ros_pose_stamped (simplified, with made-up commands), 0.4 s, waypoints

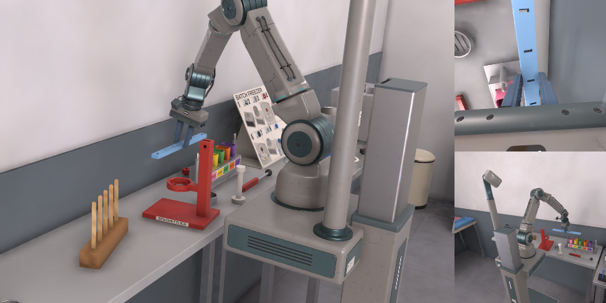R 548 -172 161, 23 1 -97, 97 5 23, 25. Base. Camera -437 1356 701, 45 -84 -30, -87 -49 7
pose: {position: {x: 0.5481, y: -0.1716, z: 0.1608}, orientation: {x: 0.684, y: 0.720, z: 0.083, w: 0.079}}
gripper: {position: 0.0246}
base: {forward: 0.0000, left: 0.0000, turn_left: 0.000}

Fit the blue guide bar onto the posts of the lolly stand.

pose: {position: {x: 0.5144, y: -0.3248, z: 0.1778}, orientation: {x: 0.684, y: 0.721, z: 0.079, w: 0.082}}
gripper: {position: 0.0144}
